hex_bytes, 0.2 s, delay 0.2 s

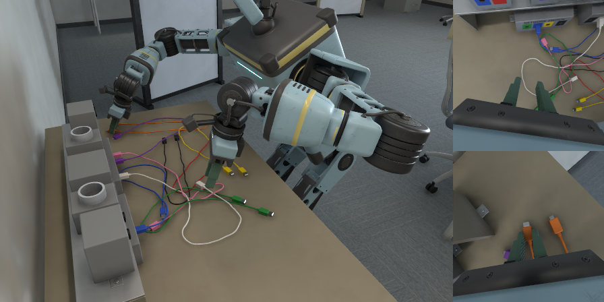R -450 664 1223, -43 90 4, 9 0 100, 16. L -38 483 657, -29 96 -1, -6 0 100, 32. Base. Camera 680, 0 53 85, 100 0 0

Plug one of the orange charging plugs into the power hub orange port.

8457C470B8138017D9EDF800800800800800800B64800800800
